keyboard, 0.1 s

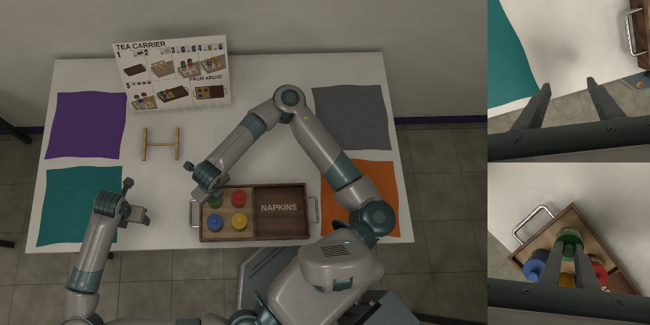R -107 1297 307, 0 100 0, 71 0 70, 21. L -367 1259 215, 0 100 0, 99 0 -14, 67. Base. Camera 1417, 0 95 32, 100 0 0

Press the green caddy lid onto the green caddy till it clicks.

R> f2 x21
